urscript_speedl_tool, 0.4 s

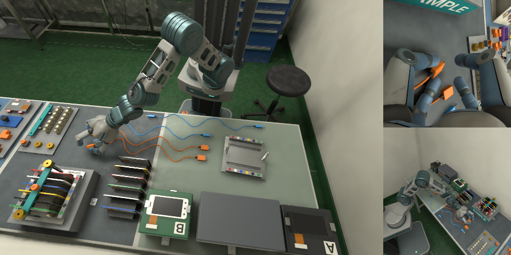R -408 653 351, -77 61 -18, -44 -31 84, 42, tips 0 -31 157, 31 0 158, 0 30 157, -30 0 157. Base. Camera 689, 0 84 54, 100 0 0

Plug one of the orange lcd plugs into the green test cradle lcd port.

speedl(in_tool([-0.001, 0.009, 0.002, 0.29, -0.08, 0.20]), a=5)
rq_move(187)
set_thumb([0.000, 0.000, 0.000])
set_index([0.000, 0.000, 0.000])
set_middle([0.000, 0.000, 0.000])
set_ring([0.000, 0.000, 0.000])
set_base([0.000, 0.000, 0.000])
